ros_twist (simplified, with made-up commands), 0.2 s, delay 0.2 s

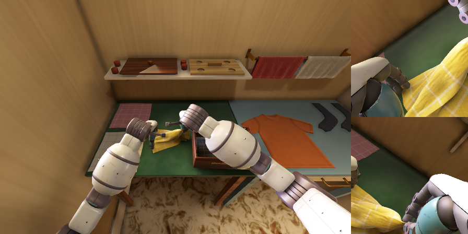R 659 -50 99, 3 0 -100, 100 0 3, 0, tips 22 54 150, 30 70 153, 6 67 152. L 662 130 20, 1 1 -100, -100 1 -1, 102, tips 21 3 152, 29 -119 154, 6 -119 154. Base. Head 0 46. Camera 186 0 683, 70 0 -72, 0 -100 0

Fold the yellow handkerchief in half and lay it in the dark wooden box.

right_twist: {linear: {x: 0.003, y: 0.003, z: -0.020}, angular: {x: 0.00, y: 0.00, z: 0.00}}
right_gripper: {position: 0.000}
right_thumb: {thumb_x: 0.000, thumb_y: 0.000, thumb_z: 0.000}
right_index: {index_x: 0.000, index_y: 0.000, index_z: 0.000}
right_middle: {middle_x: 0.000, middle_y: 0.000, middle_z: 0.000}
left_twist: {linear: {x: 0.001, y: 0.006, z: 0.000}, angular: {x: 0.00, y: 0.00, z: 0.00}}
left_gripper: {position: 0.102}
left_thumb: {thumb_x: 0.000, thumb_y: 0.000, thumb_z: 0.000}
left_index: {index_x: 0.000, index_y: 0.000, index_z: 0.000}
left_middle: {middle_x: 0.000, middle_y: 0.000, middle_z: 0.000}
cmd_vel: {linear: {x: 0.000, y: 0.000}, angular: {z: 0.00}}
head: {pan: 0.00, tilt: 0.00}
